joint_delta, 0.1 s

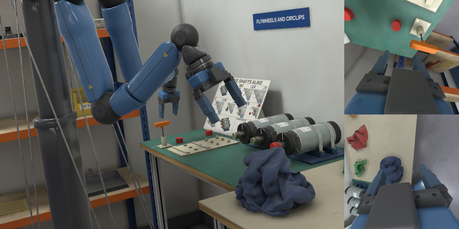R joints 12 6 125 0 -105 33, 505 -306 330, 43 -9 -90, -65 -72 -24, 94. L joints 75 10 88 -15 -86 -123, 148 678 152, -20 26 -95, -75 -66 -3, 67. Torso joints 823. Camera 595 -1547 562, -19 97 -18, 98 17 -11

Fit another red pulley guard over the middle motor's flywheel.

R502500501501500499500 L419499411347631636483
